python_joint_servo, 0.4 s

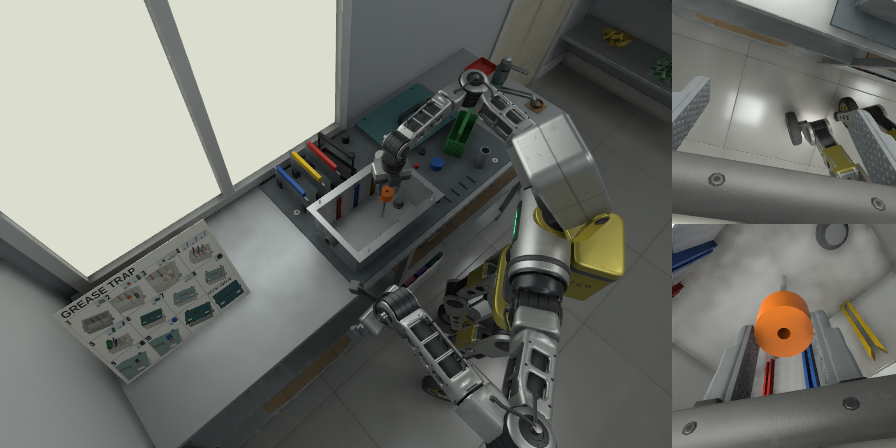R joints 101 36 -104 100 98 -81 122, 449 -137 179, 0 0 -100, -87 -49 0, 42. L joints -14 112 20 124 110 -64 14, 382 291 262, 24 -19 -95, -43 -90 7, 110. Torso joints 470. Base. Camera 372 624 1219, 16 -49 -86, -95 -33 1
right.servo_j([1.766, 0.624, -1.814, 1.738, 1.712, -1.418, 2.137])
right.gripper.move(0.042)
left.servo_j([-0.247, 1.949, 0.351, 2.163, 1.919, -1.122, 0.247])
left.gripper.move(0.110)
torso.move(0.470)
base.move(0.000, 0.000, 0.000)

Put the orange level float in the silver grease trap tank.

right.servo_j([1.715, 0.620, -1.833, 1.737, 1.662, -1.373, 2.145])
right.gripper.move(0.036)
left.servo_j([-0.245, 1.947, 0.350, 2.163, 1.918, -1.123, 0.247])
